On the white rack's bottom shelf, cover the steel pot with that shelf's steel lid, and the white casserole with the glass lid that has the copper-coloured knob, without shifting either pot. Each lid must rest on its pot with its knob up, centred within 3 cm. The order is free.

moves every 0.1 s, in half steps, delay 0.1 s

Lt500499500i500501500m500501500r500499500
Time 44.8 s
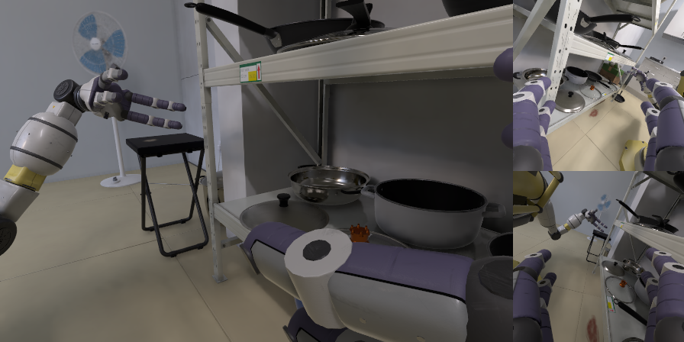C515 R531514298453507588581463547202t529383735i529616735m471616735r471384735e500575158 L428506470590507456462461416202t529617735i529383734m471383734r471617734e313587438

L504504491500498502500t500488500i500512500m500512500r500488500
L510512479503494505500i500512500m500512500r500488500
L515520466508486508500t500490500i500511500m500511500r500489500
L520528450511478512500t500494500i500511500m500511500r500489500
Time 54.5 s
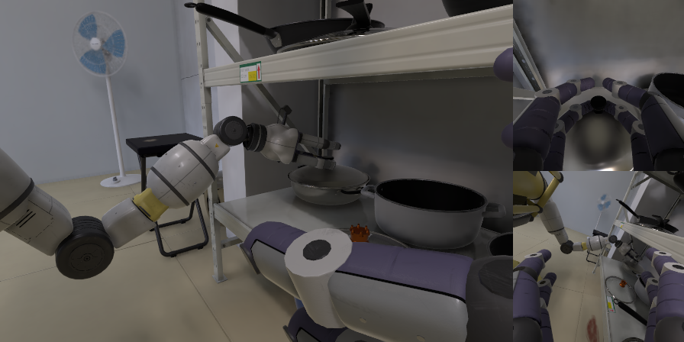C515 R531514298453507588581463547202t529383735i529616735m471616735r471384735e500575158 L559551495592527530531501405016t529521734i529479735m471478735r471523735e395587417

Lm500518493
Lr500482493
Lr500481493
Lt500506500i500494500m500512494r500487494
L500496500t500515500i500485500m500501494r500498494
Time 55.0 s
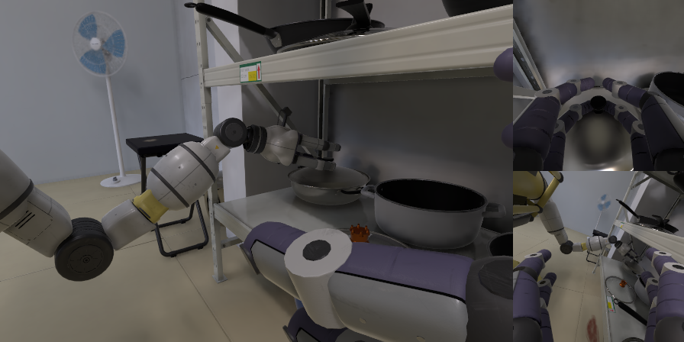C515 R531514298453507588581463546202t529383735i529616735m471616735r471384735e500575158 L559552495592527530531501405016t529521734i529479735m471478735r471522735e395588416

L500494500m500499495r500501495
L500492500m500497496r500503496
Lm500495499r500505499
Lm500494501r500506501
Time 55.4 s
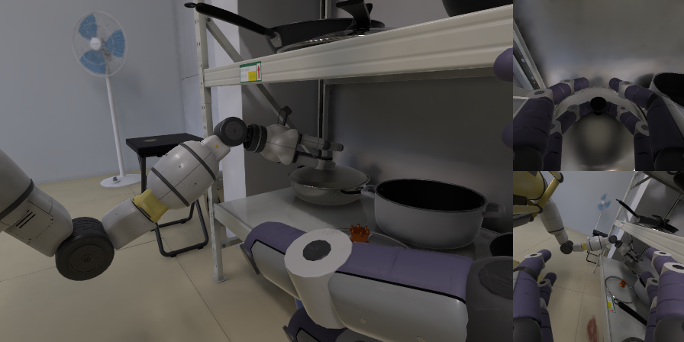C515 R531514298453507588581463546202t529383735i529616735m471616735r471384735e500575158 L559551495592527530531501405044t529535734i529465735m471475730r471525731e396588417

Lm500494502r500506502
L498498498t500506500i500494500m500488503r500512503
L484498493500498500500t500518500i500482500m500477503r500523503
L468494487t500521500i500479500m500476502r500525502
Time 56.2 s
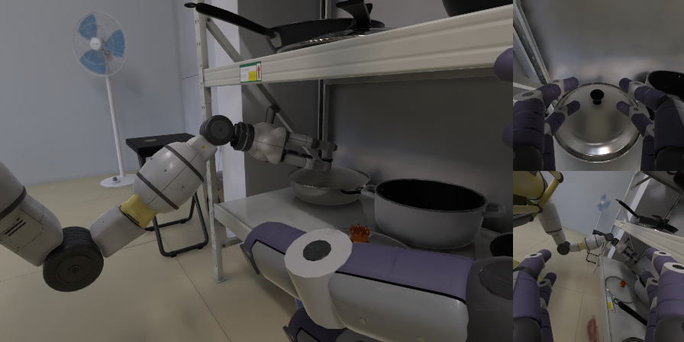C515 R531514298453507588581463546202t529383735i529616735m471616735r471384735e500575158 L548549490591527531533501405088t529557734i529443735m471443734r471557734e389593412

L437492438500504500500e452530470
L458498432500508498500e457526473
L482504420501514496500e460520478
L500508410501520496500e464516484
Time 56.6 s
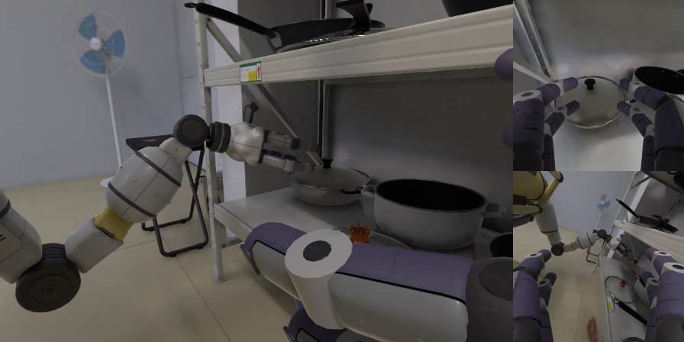C515 R531514298453507588581463546202t529383735i529616735m471616735r471384735e500575158 L533547477592526530531500405089t529558734i529443735m471443734r471558734e379600404

L511512403501524496500e467512489
L516512398501524494500
L518514398499524494500
L517514396501526494500e471508498
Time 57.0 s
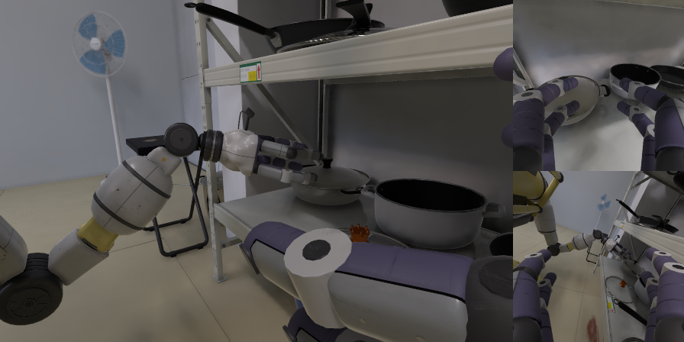C515 R531514298452507588581463547202t529383735i529616735m471616735r471384735e500575158 L535549456596523517517500401089t529558734i529443735m471443734r471558734e371603400

L514512398501526496500e475506497
L512516399499524496500e479506497
L509518395500522498500e479508490
L506524398500518498500
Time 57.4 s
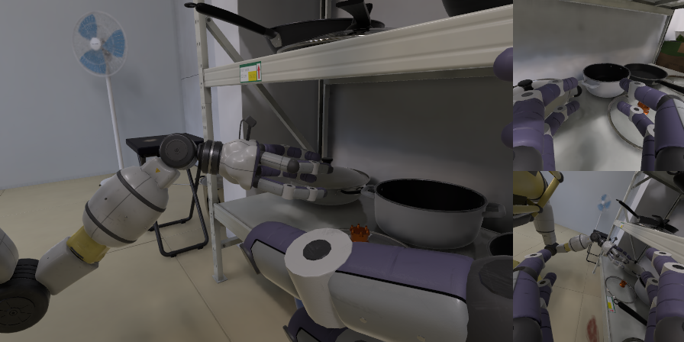C515 R531514298452507588581463547202t529383735i529616735m471616735r471384735e500575158 L537551432598519501501501400089t529558734i529443735m471443734r471558734e366605397

L502526401500514498500
L498532408498512500500
L494528417
L494524430e482510457
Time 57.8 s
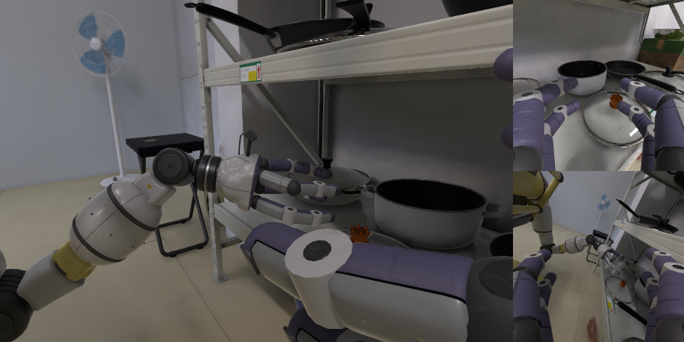C515 R531514298452507588581463547202t529383735i529616735m471616735r471384735e500575158 L538557410598519492492501400090t529558734i529443735m471443734r471558734e362607390

L496516454500504500500e489506468
L499508476
hold
hold
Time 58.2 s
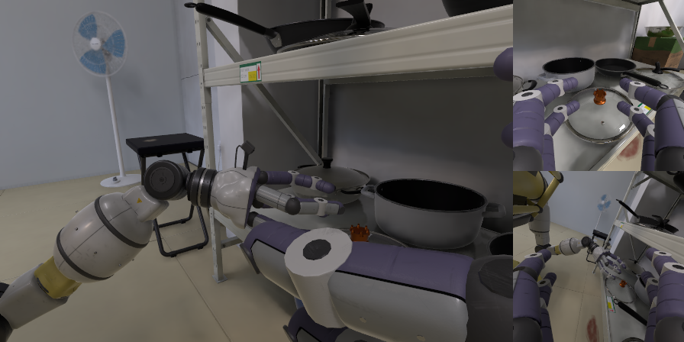C515 R531514298452507588581463547202t529383735i529616735m471616735r471384735e500575158 L536561399598518490490501401090t529558734i529443735m471443734r471558734e358609381

L500500500
hold
hold
hold
L516508498t500488500i500512500m500512500r500488500
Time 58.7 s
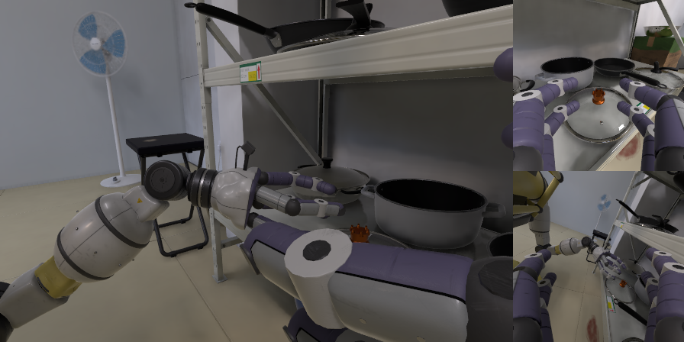C515 R531514298453507588581463547202t529383735i529616735m471616735r471384735e500575158 L536561399598519489489500401090t529558734i529443735m471443734r471558734e359609382

L534516496
L552522494t500488500i500512500m500512500r500488500
L562524492t500499500i500502500m500501500r500499500
L554520494t500496499i500506499m500505499r500495499
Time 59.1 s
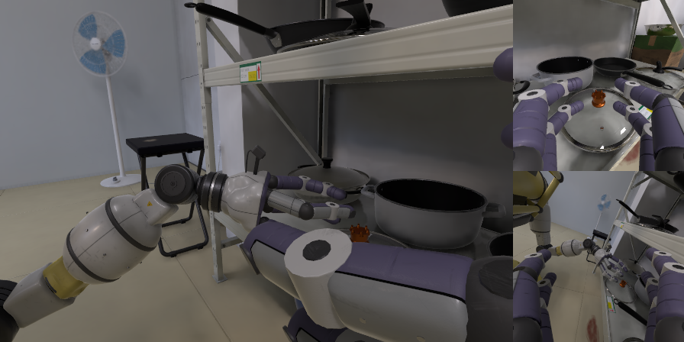C515 R531514298452507588581463547202t529383735i529616735m471616735r471384735e501575158 L543564398598519489489500401066t529546735i529454735m471454734r471547734e363608382

L540512495t500495500i500505500m500504500r500496500
L522506497t500496500
Lt500497501m500503501r500496501
Lt500498499i500505499m500504499r500496499
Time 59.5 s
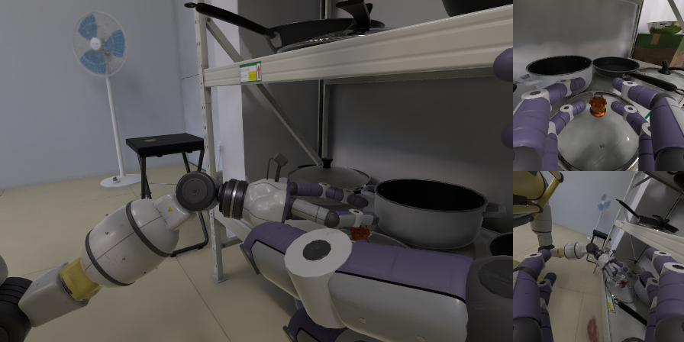C515 R531514298452507588581463547202t529383735i529616735m471616735r471384735e501575158 L553567397598519489489500401056t529541734i529459734m471458734r471542734e369607382

Lt500499500i500501500m500502500r500498500
Lt500494500i500505500m500505500r500495500
L502500500t500490501i500511501m500510501r500489501
Lt500489500i500512500m500511500r500489500
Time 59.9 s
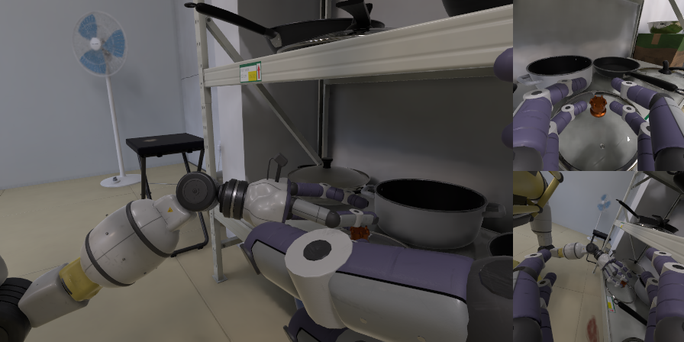C515 R531514298453507588581463547202t529383735i529616735m471616735r471384735e500575158 L553567397598519489489500401050t529538734i529462734m471461734r471539734e369607382

L502500500t500495500i500505500m500511500r500489500
Lt500497499i500504498m500505498r500496498
Lt500494497i500509496m500510496r500490496
Lt500489496i500516494m500517493r500483493
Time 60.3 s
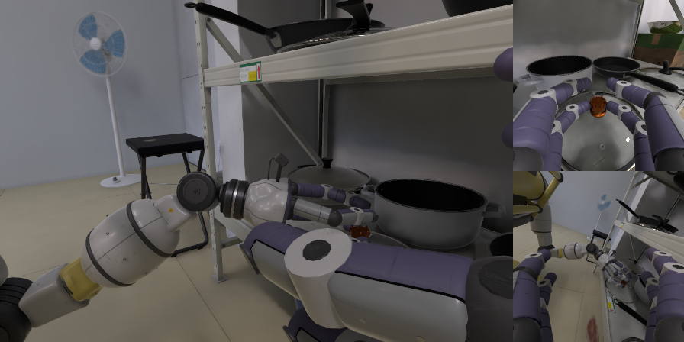C515 R531514298453507588581463546202t529383735i529616735m471616735r471384735e500575158 L553567397598519489489500401030t529528734i529472734m471470735r471530735e370607382

Li500514495m500518494r500482494
hold
Li500503499m500517494
hold
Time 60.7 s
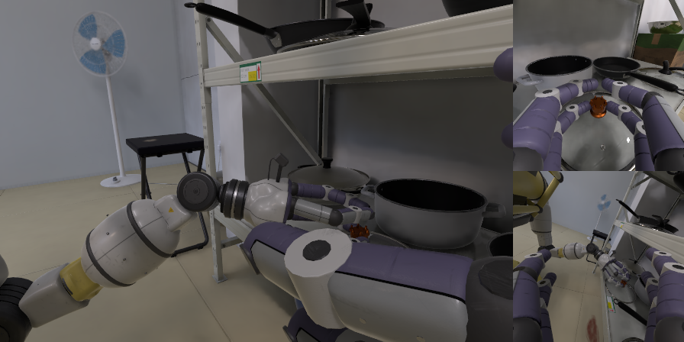C515 R531514298453507588581463546202t529383735i529616735m471616735r471384735e500575158 L553567397598519489489500401004t529518730i529488728m471471734r471529734e370607382

hold
L498490498e504500491
L491480496e505500487
L481472488
L473472481
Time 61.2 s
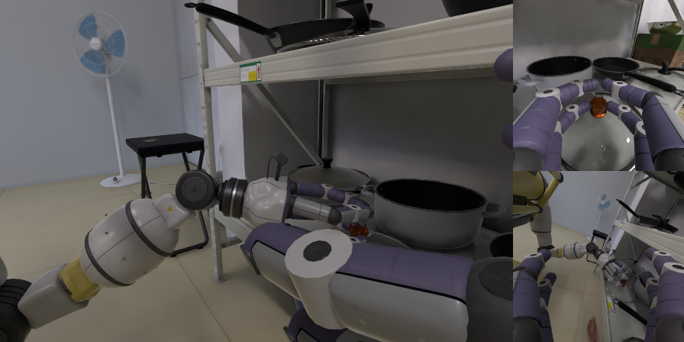C515 R531514298453507588581463547202t529383735i529616735m471616735r471384735e500575158 L552565397598519489489500401003t529517730i529488728m471471734r471529734e370607380

L476466483
L485456489
L495440495
L500428498e542488505
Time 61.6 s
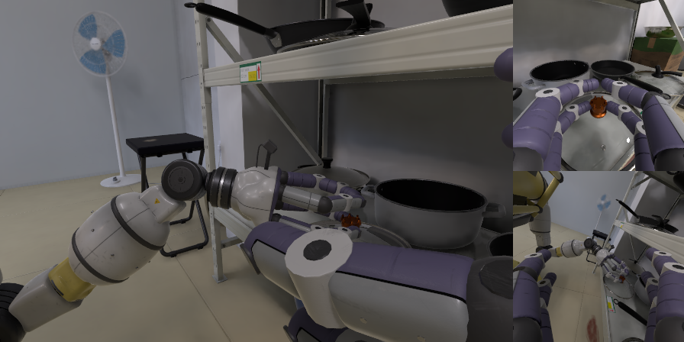C515 R531514298453507588581463546202t529383735i529616735m471616735r471384735e500575158 L547558393598519490489500401003t529517730i529488728m471471734r471529734e369607378

L500424500e548486504
L500428500e547484508
L500444500e539486510
L502458500
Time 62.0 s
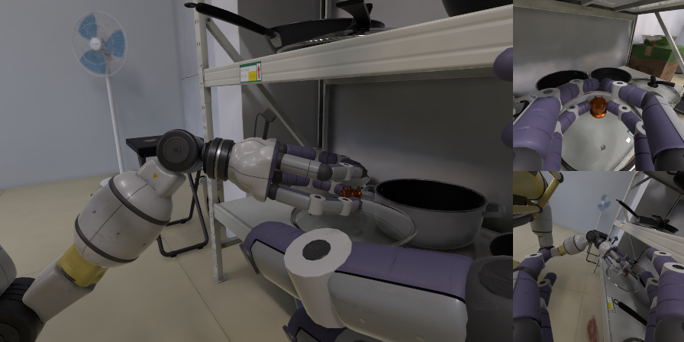C515 R531514298452507588581463547202t529383735i529616735m471616735r471384735e500575158 L547543393598519489489500401003t529517730i529488728m471471734r471529734e379604379

L502476500
hold
hold
hold
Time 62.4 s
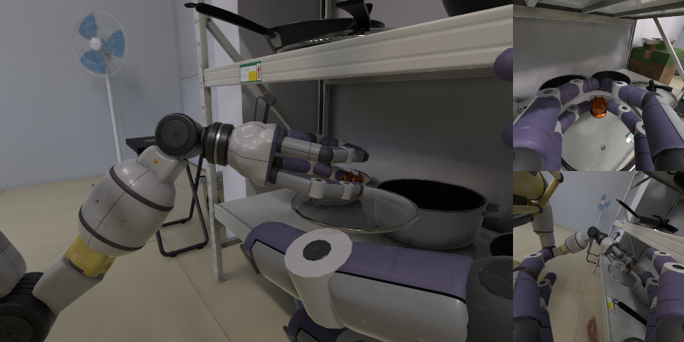C515 R531514298453507588581463547202t529383735i529616735m471616735r471384735e500575158 L547537393598519489489500401003t529517730i529488728m471471734r471529734e383603380

hold
hold
hold
hold
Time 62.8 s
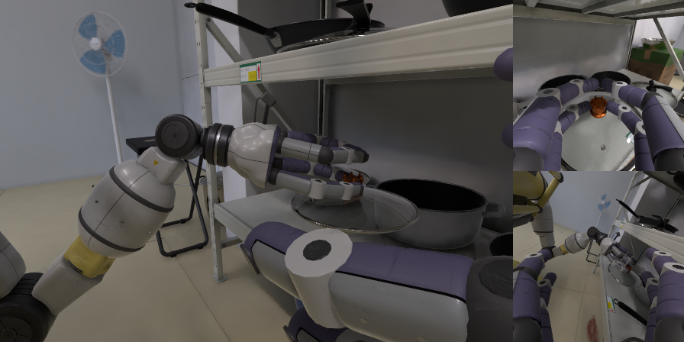C515 R531514298453507588581463547202t529383735i529616735m471616735r471384735e500575158 L547537393598519489489500401003t529517730i529488728m471471734r471529734e383603380

hold
hold
hold
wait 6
L514498509
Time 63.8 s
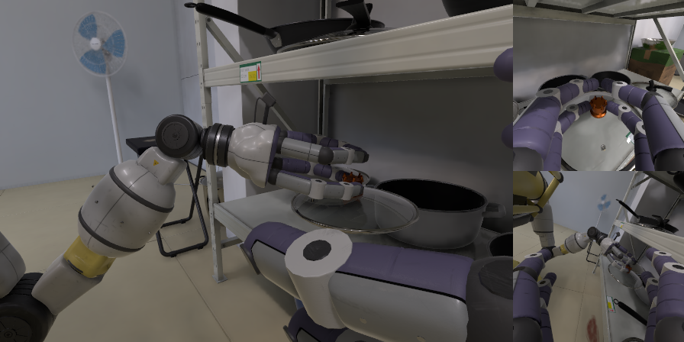C515 R531514298453507588581463547202t529383735i529616735m471616735r471384735e500575158 L547537393598519489489500401003t529517730i529488728m471471734r471529734e383603380

L532498522500502500500
L553498535500504500500e539480536
L570496546500504500500e550472542
L582498553500504500500e557466551
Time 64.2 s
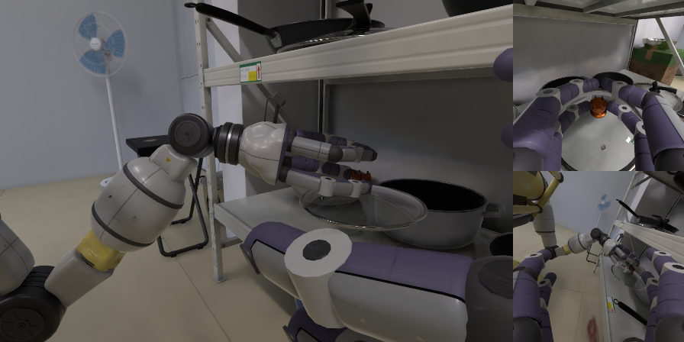C515 R531514298452507588581463547202t529383735i529616735m471616735r471384735e501575158 L554537397597519488487500401003t529517730i529488728m471471734r471529734e387601385

L587498558500504500500e559460554
L587500560e559456552
L587496560500502500500e559452550
L587496558500502500500e558450546
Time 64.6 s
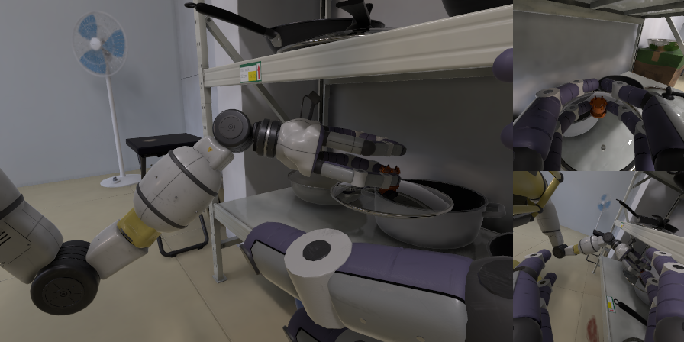C515 R531514298452507588581463547202t529383735i529616735m471616735r471384735e501575158 L573538409597519484483500401003t529517730i529488728m471471734r471529734e401592397

L587498558502502500500e557446545
L580498554502502500500e553448537
L571496550r500482494e548450530
L556498539500498500500e537460520
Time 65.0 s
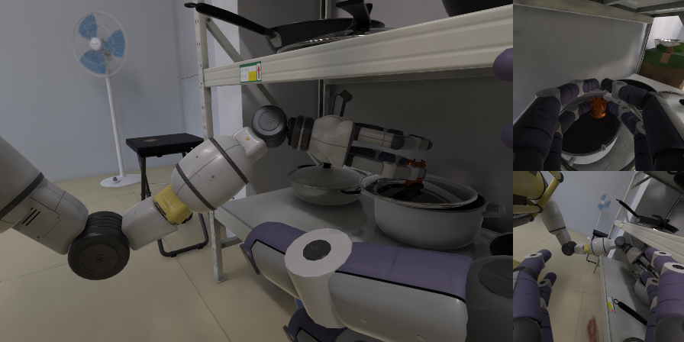C515 R531514298452507588581463547202t529383735i529616735m471616735r471384735e501575158 L593538421596519479479500402003t529517730i529488728m471471734r471529734e414579408

L542500530500498500500e527470512
L525512519e513486503
L510518510502498500500e502500498
L503520503
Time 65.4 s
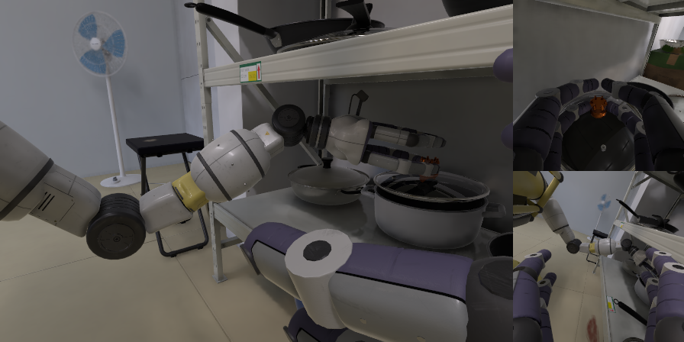C515 R531514298452507588581463547202t529383735i529616735m471616735r471384735e500575158 L603539427596519478478500402003t529517730i529488728m471471734r471529734e420572413

L500520502
L500514500
L498512500
L498506500
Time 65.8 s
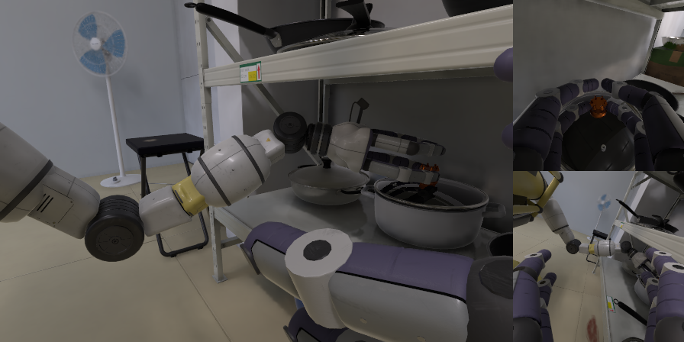C515 R531514298453507588581463547202t529383735i529616735m471616735r471384735e500575158 L603543427596519479478500402003t529517730i529488728m471471734r471529734e419573412

L500502500
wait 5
L500504500
hold
hold
L500502500i500499501m500516495r500483494
L500500500t500507502i500491503m500508497r500491497
Lt500516503i500480505m500497500r500503499
